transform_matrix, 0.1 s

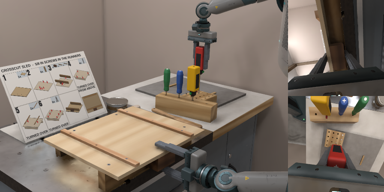R 371 -687 188, -1 -1 -100, 87 -49 0, 42. L 464 -29 43, 85 -53 0, 0 0 -100, 70. Base. Camera 310 1064 624, 18 -93 -32, -98 -19 1
right matrix: 0.493 0.870 -0.008 0.371 0.870 -0.493 -0.010 -0.687 -0.013 -0.002 -1.000 0.188; gripper: 0.042
left matrix: -0.526 -0.001 0.851 0.464 -0.851 0.002 -0.526 -0.029 -0.001 -1.000 -0.002 0.043; gripper: 0.070
base: 0.000 0.000 0.000

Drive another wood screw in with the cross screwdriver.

right matrix: 0.636 0.771 -0.011 0.370 0.771 -0.636 -0.007 -0.687 -0.012 -0.003 -1.000 0.184; gripper: 0.032
left matrix: -0.526 -0.001 0.851 0.464 -0.851 0.001 -0.526 -0.029 0.000 -1.000 -0.001 0.043
